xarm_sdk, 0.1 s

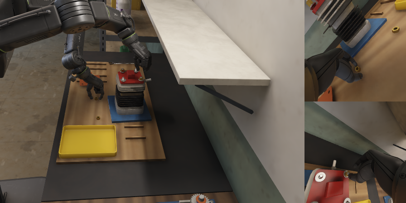R 611 -43 229, 0 0 -100, 85 -52 0, 10, tips 13 23 105, 13 55 105, 5 36 63, -8 34 56, -18 33 50. L 434 80 24, 0 1 -100, -99 15 0, 15, tips 12 -20 104, 13 -59 105, 5 -36 62, -8 -34 55, -18 -33 50. Base. Camera 370 -1063 751, 24 81 -54, 97 -22 10
right.set_servo_cartesian([610.9, -43.0, 228.5, -179.9, 0.0, 58.5])
right.set_gripper_position(104)
right.move_thumb(12.7, 23.2, 104.6)
right.move_index(13.0, 55.0, 105.1)
right.move_middle(5.5, 36.4, 62.8)
right.move_ring(-8.1, 33.8, 55.8)
right.move_little(-17.8, 32.7, 50.1)
left.set_servo_cartesian([434.3, 79.9, 24.1, -179.8, 0.4, -98.3])
left.set_gripper_position(161)
left.move_thumb(12.3, -19.8, 104.3)
left.move_index(12.7, -58.9, 105.0)
left.move_middle(5.3, -36.5, 62.3)
left.move_ring(-8.4, -33.8, 55.2)
left.move_little(-18.2, -33.2, 50.3)
base.move(0.0, 0.0, 0.0)

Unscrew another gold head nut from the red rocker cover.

right.set_servo_cartesian([610.9, -44.3, 219.8, -179.9, 0.1, 59.0])
right.set_gripper_position(106)
right.move_thumb(12.7, 23.2, 104.0)
right.move_index(12.8, 55.3, 105.1)
right.move_middle(5.4, 36.3, 62.8)
right.move_ring(-8.2, 34.5, 55.4)
right.move_little(-16.9, 32.7, 50.1)
left.set_servo_cartesian([434.2, 79.9, 23.5, -179.8, 0.4, -98.3])
left.set_gripper_position(175)
left.move_thumb(12.6, -19.3, 104.2)
left.move_index(12.4, -58.7, 105.6)
left.move_middle(5.2, -36.7, 62.1)
left.move_little(-18.0, -33.3, 50.3)
base.move(0.0, 0.1, 0.0)
